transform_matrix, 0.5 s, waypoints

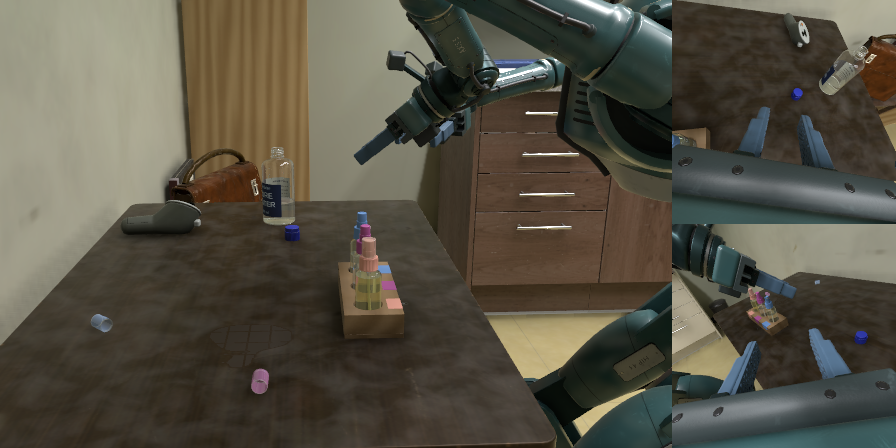R 400 -174 907, 23 94 -25, 97 -24 -1, 58. L 451 -20 907, 77 -4 -64, 0 -100 7, 34. Base. Camera 176 1017 1111, 29 -91 -29, -95 -30 0
right matrix: 0.067 0.970 0.234 0.400 0.239 -0.243 0.940 -0.174 0.969 -0.007 -0.248 0.907; gripper: 0.058
left matrix: 0.637 0.001 0.771 0.451 0.051 -0.998 -0.042 -0.020 0.769 0.066 -0.635 0.907; gripper: 0.034
base: 0.000 0.000 0.000

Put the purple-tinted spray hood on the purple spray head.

right matrix: 0.067 0.970 0.234 0.400 0.240 -0.243 0.940 -0.174 0.969 -0.007 -0.249 0.907
left matrix: 0.689 0.304 0.658 0.456 0.553 -0.807 -0.208 0.103 0.467 0.507 -0.724 0.910
